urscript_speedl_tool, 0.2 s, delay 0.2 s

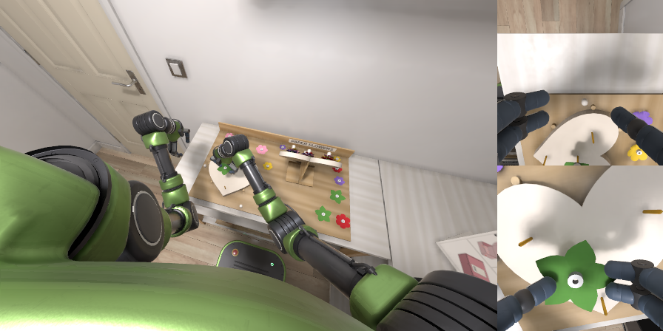R -110 724 413, 1 100 0, 92 -1 -40, 44, tips 0 -31 129, 12 30 131, -12 31 130. L -307 640 479, 0 100 0, 36 0 93, 61, tips 0 40 139, 12 -39 140, -12 -39 140. Base. Camera 811, 0 86 51, 100 0 0

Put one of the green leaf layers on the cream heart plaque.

speedl(in_tool([0.006, -0.040, 0.009, 0.00, -0.01, -0.03]), a=5) # right
rq_move(172) # right
set_thumb([0.000, 0.000, 0.000]) # right
set_index([0.000, 0.000, 0.000]) # right
set_middle([0.000, 0.000, 0.000]) # right
speedl(in_tool([0.002, 0.000, 0.001, 0.00, 0.00, 0.00]), a=5) # left
rq_move(131) # left
set_thumb([0.000, 0.000, 0.000]) # left
set_index([0.000, 0.000, 0.000]) # left
set_middle([0.000, 0.000, 0.000]) # left
set_base([0.000, 0.000, 0.00])
